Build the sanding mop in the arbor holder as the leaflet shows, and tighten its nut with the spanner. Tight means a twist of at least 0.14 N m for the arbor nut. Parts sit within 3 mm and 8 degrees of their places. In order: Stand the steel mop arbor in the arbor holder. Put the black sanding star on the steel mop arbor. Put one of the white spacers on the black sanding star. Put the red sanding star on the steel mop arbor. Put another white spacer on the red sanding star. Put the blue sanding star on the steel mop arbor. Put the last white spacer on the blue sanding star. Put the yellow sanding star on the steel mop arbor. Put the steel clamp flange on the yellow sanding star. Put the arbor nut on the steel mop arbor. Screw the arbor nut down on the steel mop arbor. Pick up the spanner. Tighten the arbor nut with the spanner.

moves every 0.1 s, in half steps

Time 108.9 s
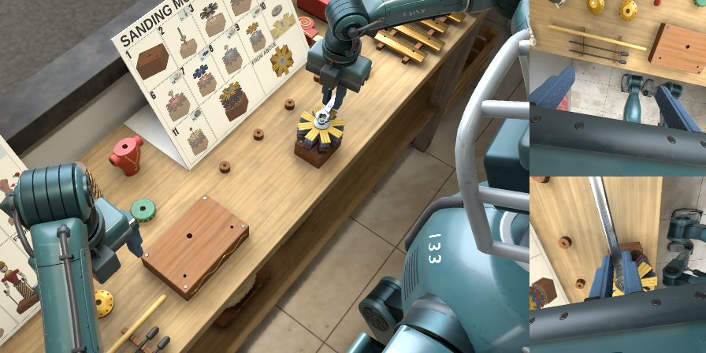C556 R545714438500600500584500447014e618651448 L457677325500600500563500577110e477649258

R497500490
R497500490
R497500492e494494499
Re496490497
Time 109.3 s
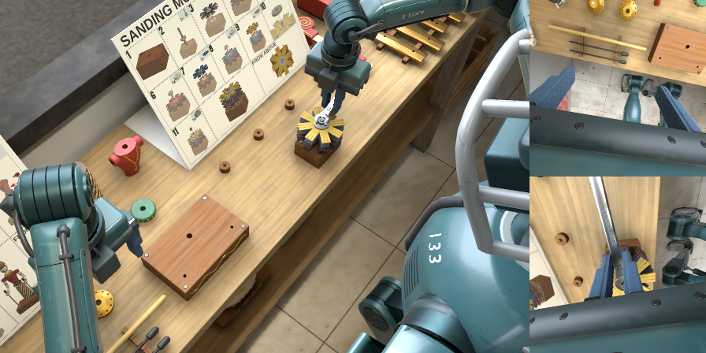C556 R544714436500600500585500447014e617651448 L457677325500600500563500577110e477649258

hold
hold
R500500500
R504500499500510500500
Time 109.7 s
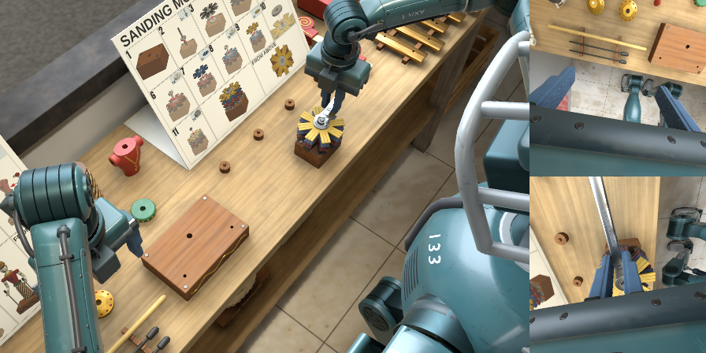C556 R544714436500600500585500447014e617650448 L457677325500600500563500577110e477649258

R509500493500528500500
R514500490500546500500
R516500486500560500500
R517500482500566500500
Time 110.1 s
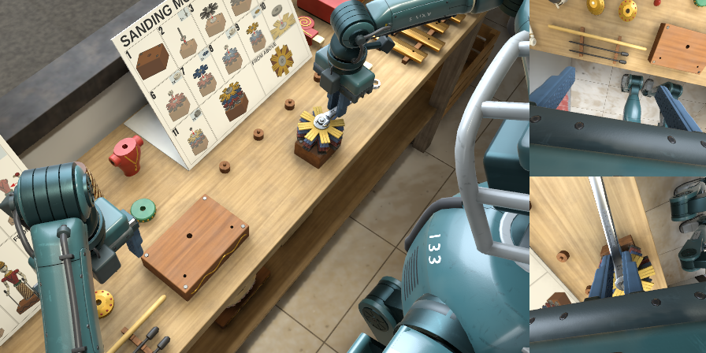C556 R547714434500600500564500423014e620650448 L457677325500600500563500577110e477649258

R515500480500568500500
R511500477500566498500
R509500479500562498500e498488498
R505500478500558500500
